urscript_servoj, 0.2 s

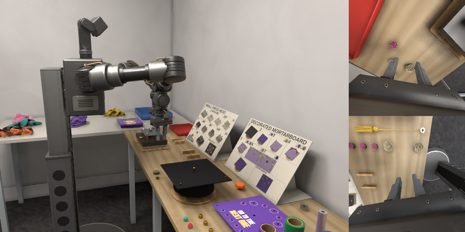R joints 100 24 -114 124 -68 -3 80, 417 -168 167, 0 0 -100, -95 -31 0, 29. L joints 94 50 -121 94 -62 0 -107, 505 411 96, 0 0 -100, -88 -48 0, 44. Torso joints 825. Base. Camera 132 -1496 611, 25 94 -23, 97 -26 1
servoj([1.7460, 0.4111, -1.9914, 2.1643, -1.1890, -0.0582, 1.3894]) # right
rq_move(189) # right
servoj([1.6361, 0.8641, -2.1104, 1.6490, -1.0824, 0.0043, -1.8673]) # left
rq_move(152) # left
set_torso([0.825])
set_base([0.000, 0.000, 0.0000])

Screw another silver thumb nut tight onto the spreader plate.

servoj([1.7417, 0.4112, -1.9936, 2.1605, -1.1873, -0.0618, 1.3853]) # right
servoj([1.5665, 0.8842, -2.0977, 1.4860, -1.0452, 0.0405, -1.6441]) # left
set_torso([0.827])
set_base([0.000, 0.000, 0.0001])
